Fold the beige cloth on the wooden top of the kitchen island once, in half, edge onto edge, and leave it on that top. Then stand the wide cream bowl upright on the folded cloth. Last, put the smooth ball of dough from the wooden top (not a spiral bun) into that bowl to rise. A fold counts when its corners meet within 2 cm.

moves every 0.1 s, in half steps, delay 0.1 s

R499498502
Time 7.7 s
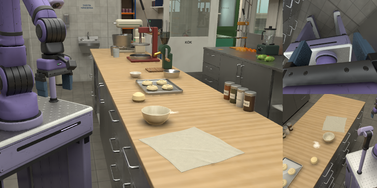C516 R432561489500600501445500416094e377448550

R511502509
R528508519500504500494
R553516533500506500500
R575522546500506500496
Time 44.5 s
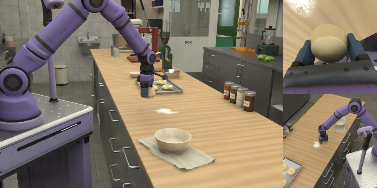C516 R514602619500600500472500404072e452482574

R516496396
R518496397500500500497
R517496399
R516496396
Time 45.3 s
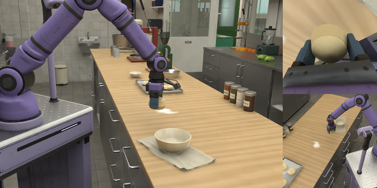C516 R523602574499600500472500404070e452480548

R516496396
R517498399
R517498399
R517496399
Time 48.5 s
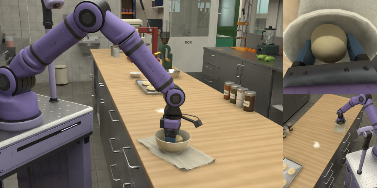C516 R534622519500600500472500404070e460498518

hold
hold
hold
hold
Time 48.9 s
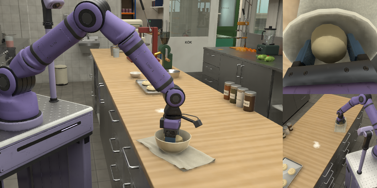C516 R534622518500600500472500404078e460498518

hold
R497496501
R497482501
R499460502
R496438502
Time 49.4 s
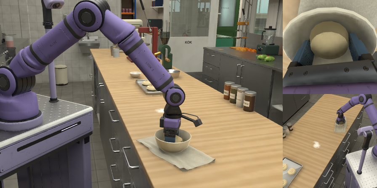C516 R534619518500600500472500404079e459496519

R492420502500500500505
R479412504
R466408511500500500515
R455408513
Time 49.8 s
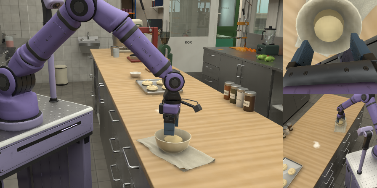C516 R531602519500600500472500404093e449484521

R449412512
R457430510
R469450510
R485474505
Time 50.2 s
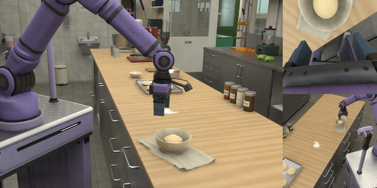C516 R522585521500600500472500404094e437473524

R495492501
hold
hold
hold
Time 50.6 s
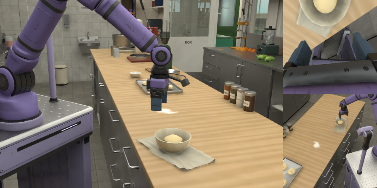C516 R521584522500600500472500404094e436473524

hold
hold
hold
hold
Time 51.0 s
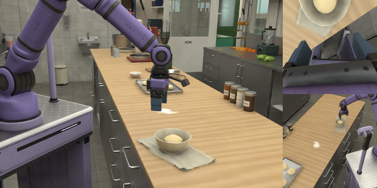C516 R521584522500600500472500404094e436473525

hold
hold
hold
hold
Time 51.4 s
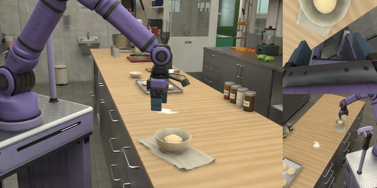C516 R521584522500600500472500404094e436473525

done
